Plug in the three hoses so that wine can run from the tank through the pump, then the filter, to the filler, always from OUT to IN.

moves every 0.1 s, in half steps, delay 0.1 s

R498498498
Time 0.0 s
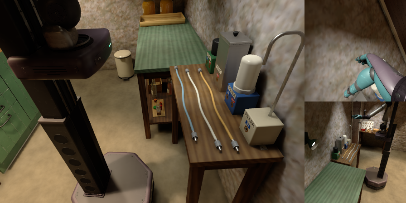C538 R551493430578524558561491421096t515488623i521606624m504606625r487607622l472604602e427434398

B500504501
B499514505
B498528509
R497500508 B497541513
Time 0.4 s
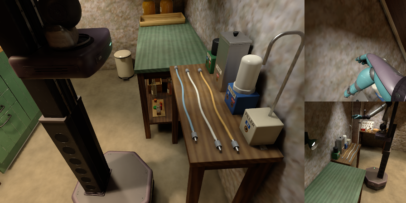C538 R551493436577524559562492422096t515488623i521606624m504606625r487607622l472604602e427434404

B497551517
B496556519
B496558519
B496555518
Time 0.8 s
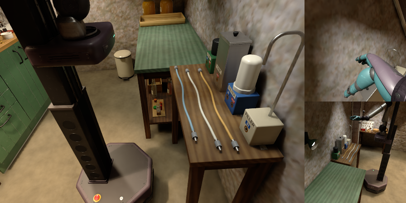C538 R550493469574524563566491425096t515488623i521606624m504606625r487607622l472604602e427434428

B496549516
B497540513
B498528510
B499514505
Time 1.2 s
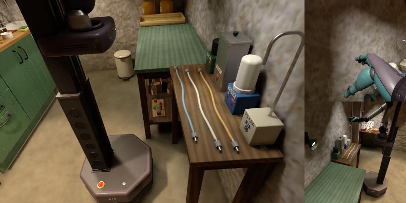C538 R547493493571524566569491428096t515488623i521606624m504606625r487607622l472604602e426434447

hold
hold
hold
hold
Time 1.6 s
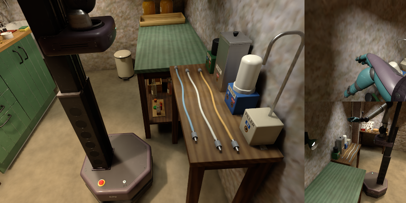C538 R547493492571524566569491428096t515488623i521606624m504606625r487607622l472604602e426434447

hold
hold
hold
hold
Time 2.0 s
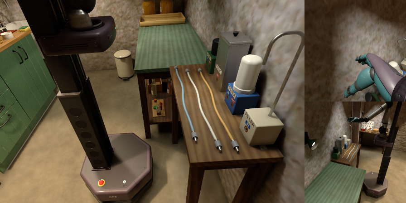C538 R546493493571524566569491428096t515488623i521606624m504606625r487607622l472604602e426434448

hold
Rr500498500
Ri501500500m501500500r500475500l501490505
Ri502500500m502500500r501445484l504460505
Ri502500500r502441459l507438483
Rr502462446l506448457
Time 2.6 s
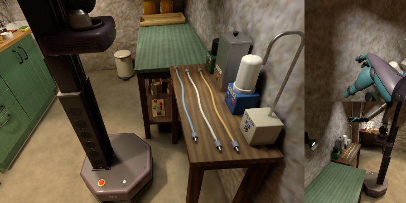C538 R546493493571524566569491428096t515488623i522605624m505606625r488564614l474577610e426434448

Rr501488462l503476456
Rr501499484l500498474
Rl500500493
R498504498t500506501i500491501m500493500r500500499l500501496
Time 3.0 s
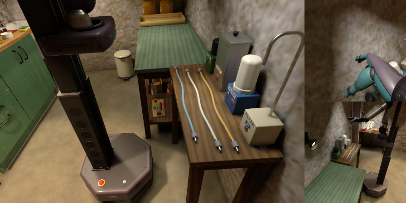C538 R546493493571524566569491428096t515488623i523606624m506606625r490540567l478539562e426434448

R499524494495498505500t500512501i500485501m500488500r500500499
R501548492492496509500t500513501i501486501m500488500
R502574488487494514500t500513500i501489500m500488500
R503594486483492517500t500511500i500496500m500489500l501500500
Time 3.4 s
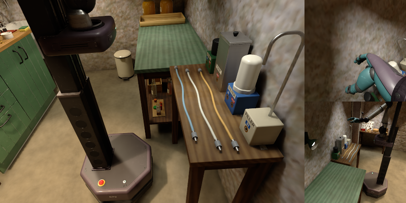C538 R547498493570528566570491429077t515500624i524590626m506594625r490540566l478539560e429434449

R499610486480490521500t500506500i500497500m500495500
R493620484477490524500t500501500i500501500m501500500
R488624486477490524500t500510500i500494500m500496500r500500499l500500499
R485626485477490526500t500501500i500501500m500499500r500500499l500499500
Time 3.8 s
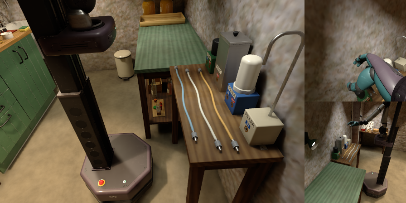C538 R546515491562543565575492434064t515508624i524587626m506587625r490540566l479539560e438435451

R480626486477490526500t500513499i499494500m500493499r500500499l500500499
R476624485477488524500t500496500i500500499m500499500r500500501l500500501
R474624487477488524500t500496500r500500501
R472622489477488524500i500502500m500502500
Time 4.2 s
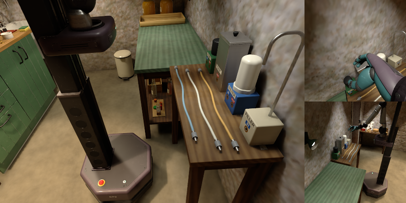C538 R543536489552559562579494439054t515514624i523583625m506583625r490540566l479539559e450437454

R469614490478490522500
R471602491480492521500m500501500
R471590491483492517500
R475578493485494515500
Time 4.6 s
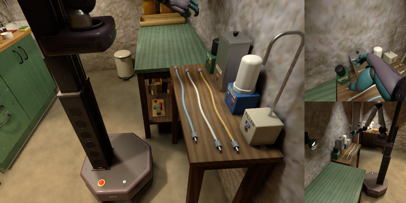C538 R539555487540571557583498444060t515509624i523584625m506584625r490540566l478539560e462441458

R477564494487494514500
R483550495490496510500
R487532495493496507500
R493516497
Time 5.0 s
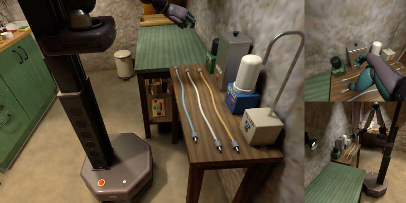C538 R535565487533578553585500447060t515509624i523584625m506585625r490540566l478539560e468444460

hold
hold
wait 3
R495498495
hold
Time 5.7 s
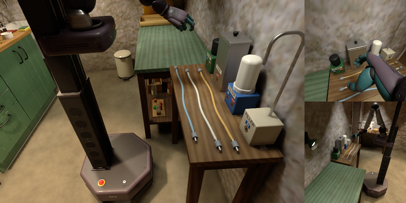C538 R535567486532579552585500448060t515509624i523584625m506585625r490540566l478539560e468445460

hold
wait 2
R498500498
R498508498e497510504
R498520498e497522504
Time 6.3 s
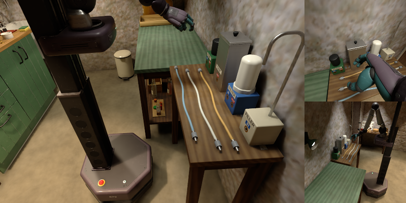C538 R535567486532579552585500448060t515509624i523584625m506585625r490540566l478539560e468445460

R498536498e496538501
R496548497e498550500
R496560497e506560501
R496568497e514564503
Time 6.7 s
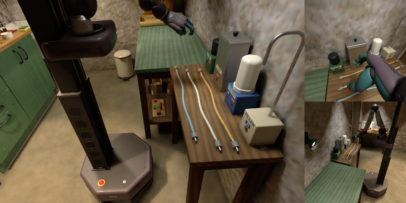C538 R535574486532579552585500448060t515509624i523584625m506585625r490540566l478539560e469452461

R498566498e512564502
R498560500e506560501
R498556500e502558500
R496556497e502558500
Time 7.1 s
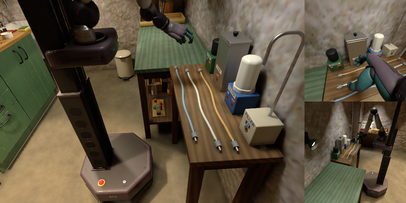C538 R535585486532579552585500448060t515509624i523584625m506585625r490540566l478539560e470462461

R498554498e498556500
R498554498e498556500
R498556498e500558500
R496554497e498556500
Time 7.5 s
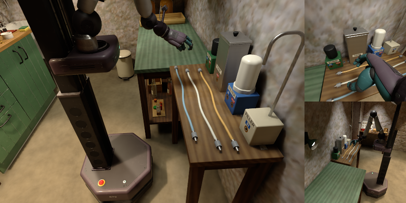C538 R535594486532579552585500448060t515509624i523584625m506585625r490540566l478539560e470471461

R496554497e498556500
R496554497e498556500
R498554498e498556500
R498556498e500558500
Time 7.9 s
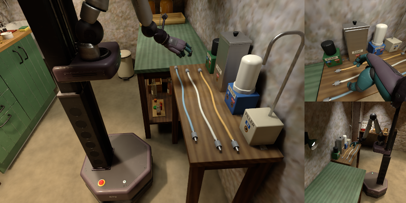C538 R534603486532579552585500448060t515509624i523584625m506585625r490540566l478539560e470480461

R498556498e500558500
R498556498e500558500
R498556500e500556500
R498552500e496556499
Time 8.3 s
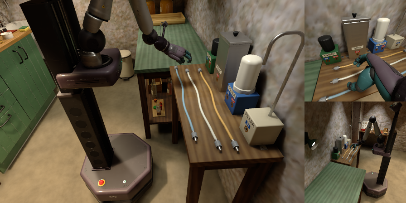C538 R535612486532579552585500448060t515509624i523584625m506585625r490540566l478539560e470489461

R498546500e488552498
R498536498e484542497
R496522497e488528498
hold
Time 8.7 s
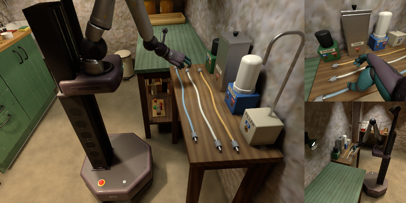C538 R535618486532579552585500448060t515509624i523584625m506585625r490540566l478539560e468496460

hold
hold
R502502500t500502500i500499500m500499500
R521508506500494498500t500512500i500488500m500488500
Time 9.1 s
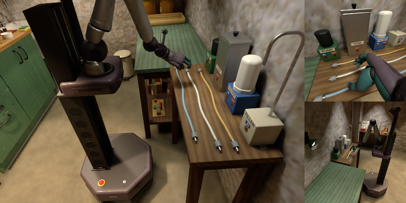C538 R534619486532579552585500448060t515510624i523584625m506584625r490540566l478539560e468497460

R546518517499486494500t500512500
R573526526498474487500t500502500i500497500m500496500
R592534531497466483500t501514498i500494499m500494499r500500498l500500498
R601536535497460481500t500503500i500497500m500497500r500500499l500500499
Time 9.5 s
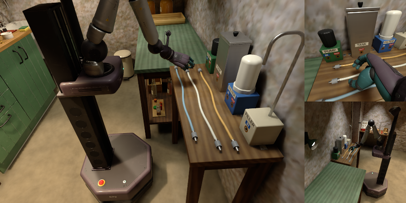C538 R544622490530578555590495458040t515520624i523575625m506575625r490540566l478539560e478502460

R601536535498458479500r500500501
R595534534497460481500t501514497i499491499m500491498r500500499l501500499
R584530530497466481500t500498500i501500500m501500500r500500501l501500501
R571526525499474486500i501502500m500502500
